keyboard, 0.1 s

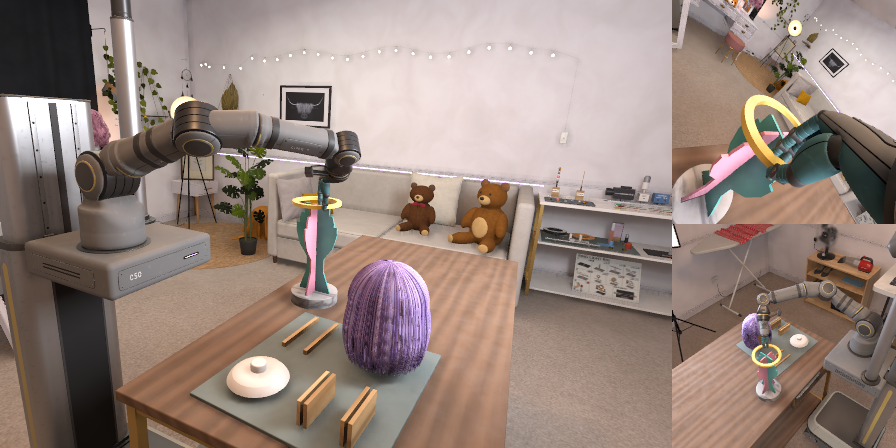R -24 217 1039, -8 98 21, -19 -22 96, 9, tips 11 27 105, 18 49 107, 4 50 107. Base. Camera 522, 1 25 97, 100 -5 0

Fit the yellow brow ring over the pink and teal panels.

> f10 x9
